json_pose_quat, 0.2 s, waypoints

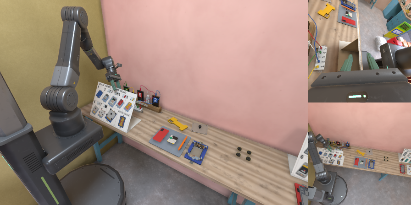R 445 21 228, -37 -65 -66, -87 -1 50, 44. Base. Camera -229 -712 711, 72 45 -52, 54 -84 2
{"arm": {"position": [0.445, 0.021, 0.228], "rotation": [0.407, 0.709, -0.572, 0.067], "gripper": 0.044}, "base": [0.000, 0.000, 0.000]}

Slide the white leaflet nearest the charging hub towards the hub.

{"arm": {"position": [0.445, 0.022, 0.227], "rotation": [0.405, 0.709, -0.574, 0.070], "gripper": 0.004}}
